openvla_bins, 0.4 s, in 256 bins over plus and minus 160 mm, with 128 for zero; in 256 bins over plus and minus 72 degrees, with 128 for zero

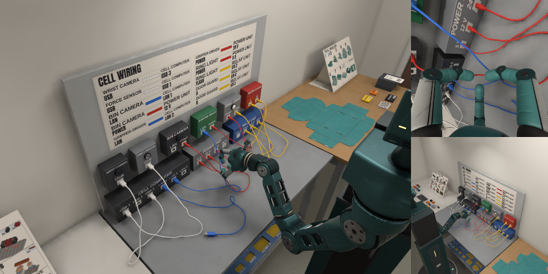R 81 129 1254, -50 33 80, 48 88 -6, 24, tips 0 -20 136, 17 10 137, -17 10 137. Base. Camera 976, 1 -79 -61

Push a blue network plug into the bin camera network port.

140 152 81 127 117 117 41 128 128 128 128 128 128 128 128 128 128 128 128
